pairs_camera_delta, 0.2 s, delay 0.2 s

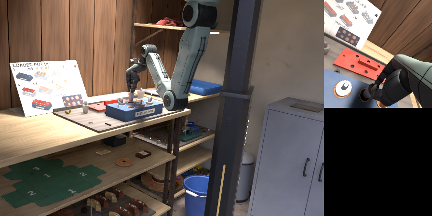R -174 -110 1828, -8 96 26, -58 -25 78, 2, tips 20 42 148, 22 71 150, 8 54 76, -13 52 68. Base. Camera 528, 8 -96 -25

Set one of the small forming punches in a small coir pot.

position x=-2 y=+18 z=+4 rotation rx=-0.1 ry=+0.0 rz=+0.0 grip=-2 thumb thumb_x=+1 thumb_y=+11 thumb_z=-3 index index_x=+2 index_y=-11 index_z=-4 middle middle_x=+0 middle_y=+0 middle_z=+0 ring ring_x=+0 ring_y=+0 ring_z=+0 | base forward=+0 left=+0 turn_left=+0.0
